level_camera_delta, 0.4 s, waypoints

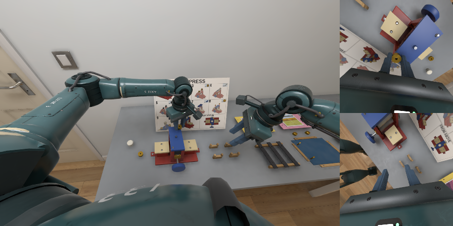R 238 384 270, -33 94 12, 32 -1 95, 46. L 44 445 372, 0 100 0, -87 0 -49, 25. Base. Camera 597, 0 70 72, 100 0 0

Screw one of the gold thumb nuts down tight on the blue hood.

R500500500 L500500499500605500475 B500500500
